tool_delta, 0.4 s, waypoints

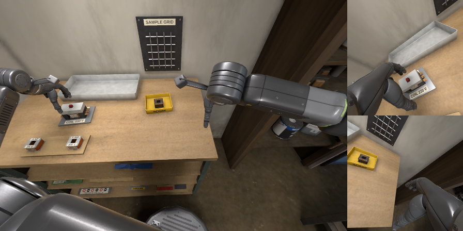R 125 370 344, 0 100 0, 30 0 95, 96, tips 15 -12 123, 21 106 124, 4 106 125, -13 107 122, -28 104 102. L -500 442 470, 0 100 0, 17 0 -98, 86, tips 15 4 124, 23 -97 126, 7 -97 125, -10 -41 64, -21 -39 58. Base. Camera 591, 0 75 66, 100 0 0

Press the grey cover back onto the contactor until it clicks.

R501500500500500500500 L514544495499500500501t500499500i500500500m500500500r500500502l500500501 B500500500
